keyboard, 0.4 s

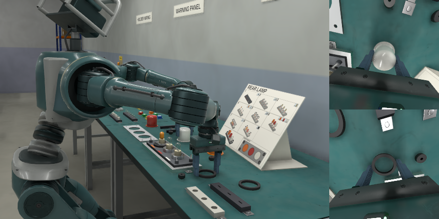R 149 406 1036, 0 100 0, -93 0 -37, 66. L 98 385 1440, 0 100 0, 93 0 38, 55. Base. Camera 419, 0 19 98, 100 -2 0

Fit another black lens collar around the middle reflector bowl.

R> a4 r43 w7 x4 L> x3
